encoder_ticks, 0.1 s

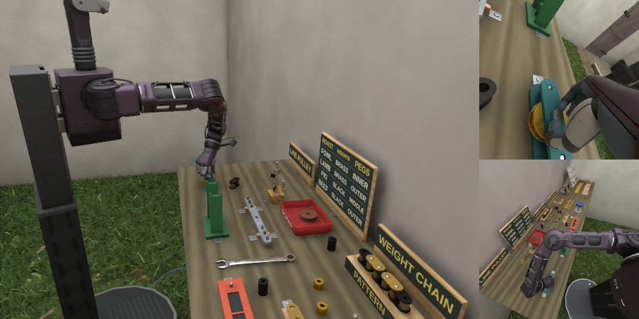R joints 92 8 -135 77 -57 81 22, 420 -85 34, 0 0 -100, -85 -52 0, 7, tips 14 24 91, 15 52 92, 5 36 62, -9 34 55, -18 33 50. Torso joints 732. Base. Camera -107 -1163 593, 49 79 -37, 85 -53 0
3095,2140,514,2926,1400,2968,2303,7,14,24,91,15,52,92,5,36,62,-9,34,55,-18,33,50,732,0,0,2048

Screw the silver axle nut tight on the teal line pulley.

3083,2165,528,2902,1450,2959,2370,7,15,26,89,16,47,90,5,36,61,-9,34,55,-18,33,50,731,0,0,2048
